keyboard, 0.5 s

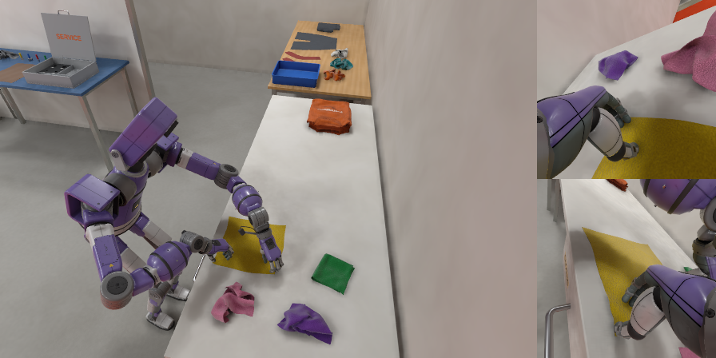R -190 1141 798, 0 100 0, 82 0 57, 36, tips 15 21 124, 21 72 125, 4 72 125, -13 73 122. L 23 1141 757, 0 100 -1, -56 1 83, 36, tips 15 -21 124, 21 -72 125, 4 -72 125, -13 -71 121. Base. Camera 1956, 1 66 75, 100 -2 0

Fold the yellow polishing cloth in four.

R> x15 thumb 0 5 0 index 0 -7 0 middle 0 -8 0 ring 0 -7 0 L> f2 l1 x22 thumb 1 -8 -1 index 0 7 0 middle 0 5 0 ring 0 4 0
